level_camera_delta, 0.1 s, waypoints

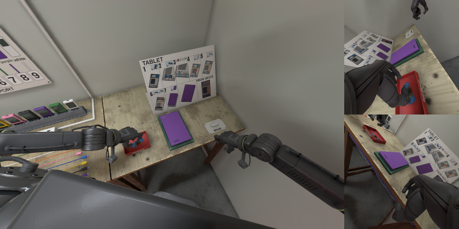R 223 578 236, -3 100 4, -62 -4 78, 16, tips 14 19 90, 14 60 92, 6 36 63, -9 33 55, -18 33 50. L -168 568 248, 3 100 4, -74 5 -67, 13, tips 14 -22 91, 14 -58 92, 5 -37 61, -8 -34 53, -18 -34 48. Base. Head 13 54. Camera 641, 0 81 58, 100 0 0

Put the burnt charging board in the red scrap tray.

R500500500500502500499t500500500i500499500m500500499r500500500l500500499 L512481468500502499512t499509500i499491500m500500502r500500502l500500501 B500500500 E497501
